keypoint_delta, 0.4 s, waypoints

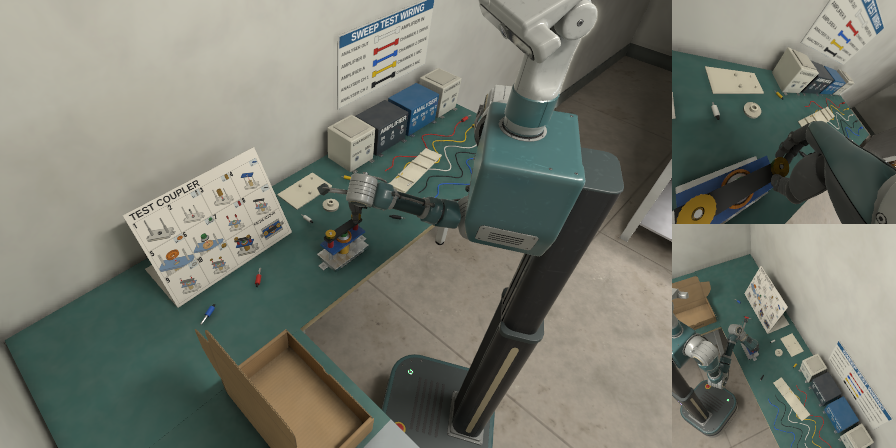R 63 982 971, -1 100 0, 12 1 99, 21, tips 14 27 124, 23 62 125, 6 63 125, -10 43 56, -22 42 51. Base. Camera 1113, 0 72 69, 100 0 0

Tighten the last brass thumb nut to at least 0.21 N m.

R498500500504500495500500504t500499500i500502500m500502500r500500500l500500500 B500500500
